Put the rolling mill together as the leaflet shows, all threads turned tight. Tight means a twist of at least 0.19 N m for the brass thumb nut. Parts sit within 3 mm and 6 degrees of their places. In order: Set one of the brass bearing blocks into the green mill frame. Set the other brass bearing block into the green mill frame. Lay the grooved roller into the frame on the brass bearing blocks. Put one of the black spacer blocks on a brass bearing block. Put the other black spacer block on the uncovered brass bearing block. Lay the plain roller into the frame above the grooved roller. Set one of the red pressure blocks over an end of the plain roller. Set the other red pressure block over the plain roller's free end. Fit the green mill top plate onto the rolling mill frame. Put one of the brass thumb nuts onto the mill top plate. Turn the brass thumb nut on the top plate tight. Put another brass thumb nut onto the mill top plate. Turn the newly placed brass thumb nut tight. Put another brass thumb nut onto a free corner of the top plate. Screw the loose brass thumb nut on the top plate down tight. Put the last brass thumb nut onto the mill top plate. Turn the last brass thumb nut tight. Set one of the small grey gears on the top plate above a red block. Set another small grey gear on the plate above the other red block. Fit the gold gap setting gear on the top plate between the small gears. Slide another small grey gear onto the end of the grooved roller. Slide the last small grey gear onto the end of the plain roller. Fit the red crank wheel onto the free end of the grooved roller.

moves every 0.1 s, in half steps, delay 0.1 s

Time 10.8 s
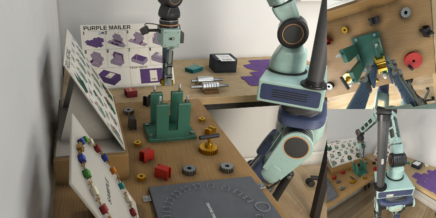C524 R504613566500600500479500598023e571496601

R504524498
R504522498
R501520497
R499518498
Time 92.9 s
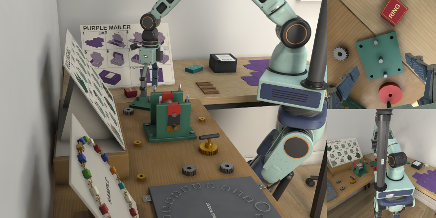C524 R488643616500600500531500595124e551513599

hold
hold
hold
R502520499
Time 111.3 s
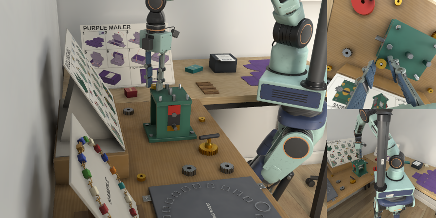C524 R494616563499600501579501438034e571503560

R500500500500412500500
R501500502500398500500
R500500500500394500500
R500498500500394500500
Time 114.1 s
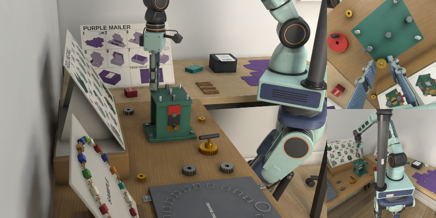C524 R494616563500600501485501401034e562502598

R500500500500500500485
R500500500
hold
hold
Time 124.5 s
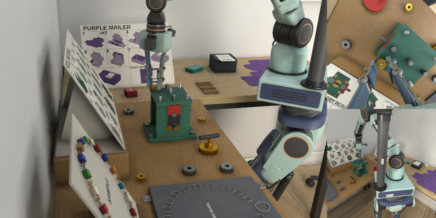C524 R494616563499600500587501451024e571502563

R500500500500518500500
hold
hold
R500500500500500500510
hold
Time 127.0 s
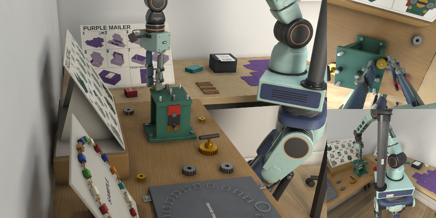C524 R494616563501600499427501568034e566500583

R500500500500392500500
R500500500500392500500
R500500500500392500500
R500500500500392500500e496502517
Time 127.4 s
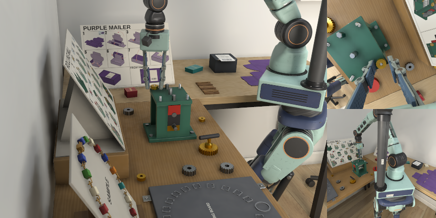C524 R494616563501600500400501493034e564500589

R499500498500394500500
R499500498500390500500
R500502500500394500500
R501500502500404500500
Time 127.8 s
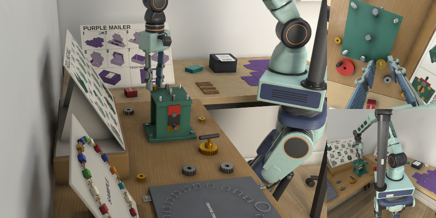C524 R494616563501600500438501421034e563501593

R500500500501428502500
R500500500500466500500
hold
hold
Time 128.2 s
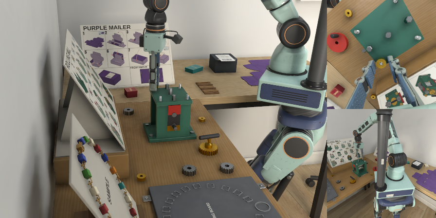C524 R494616563500600501486501401034e562502597

R500500500500502500485
hold
hold
hold
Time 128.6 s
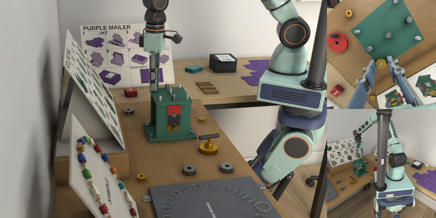C524 R494616563500600501486501401026e562502597

hold
hold
R500500500500520500494
R500500500500556500500
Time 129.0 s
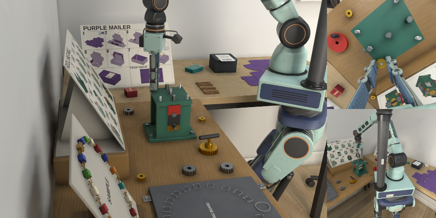C524 R494616563501600501485501401024e562502597

R500500500500586500500
R499500498500600500500
R499500498501608502500
R499500498501610502500
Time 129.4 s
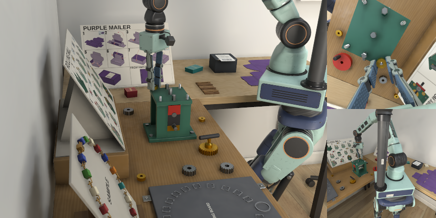C524 R494616563501600500434501425024e563501594

R499500498500608500500
R499500498498608501500
R499500498498606501500
R499500498500610500500
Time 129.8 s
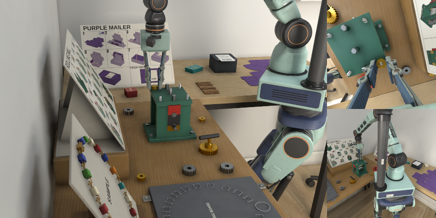C524 R494616563501600500400501497024e565500588

R499500498500608500500
R499500498500608500500e509498470
R497500499498608501500
R497500499498610501500
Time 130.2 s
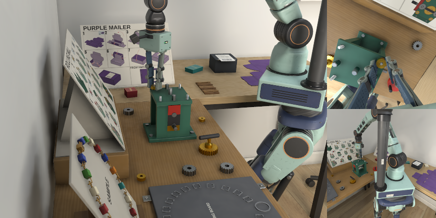C524 R494616563501600500430501571024e566500583

R497500499500608500500
R497500499500610500500
R497500499500608500500
R497500499500608500500
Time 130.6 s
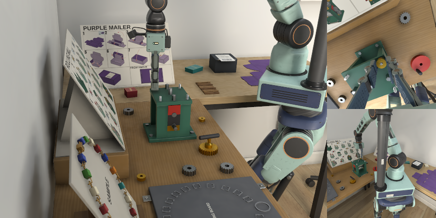C524 R494616563500600499506501600024e568500577

R498500501500610500500
R498500501501610502500e508502467
R498500501501608502500
R498500501500606500500
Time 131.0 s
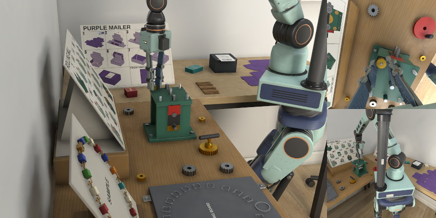C524 R494616563500600500577500563024e569500571

R498500501500606500500
R500500500500608500500
R500502500500606500504
R500502500500600500500
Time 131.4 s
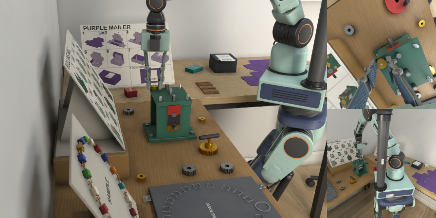C524 R494616563499600500599501488025e570501565

R500502500500572500500
R500502500500534500500
hold
R500500500500502500500
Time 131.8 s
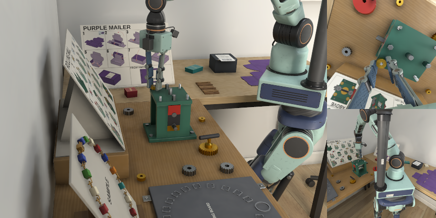C524 R494616563499600500580501440025e571503561

hold
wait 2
R500500500500500500510
R500500500500500500509
hold
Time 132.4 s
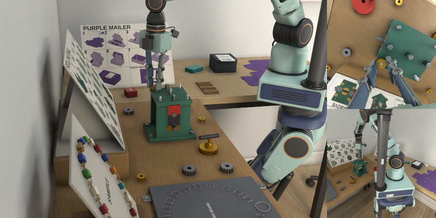C524 R494616563499600500579501439025e571503561

hold
hold
hold
R500476500
R502452495500494500500
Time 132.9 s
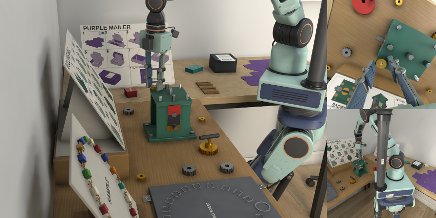C524 R494616563499600500579501439034e571503561

R512444465500476500500
R521454429500458500500e532486489
R527480402502450499500
R529504387502446499500
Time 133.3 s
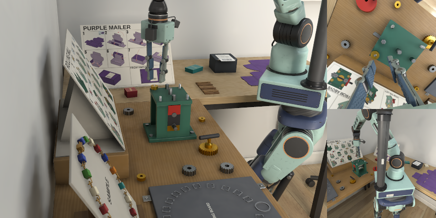C524 R496606555499600500589501453034e577499561

R524524384500446500500
R520530386500446500507
R519536388499446498500
R517542387499446498500
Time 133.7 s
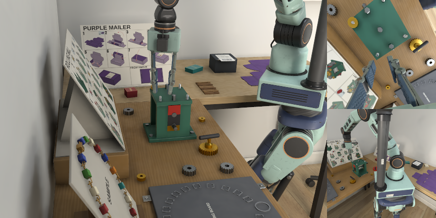C524 R502609531499600501600501493035e578502554

R512546391498448501500
R507550391498446501500
R498552395498448501500
R490558396498448501500
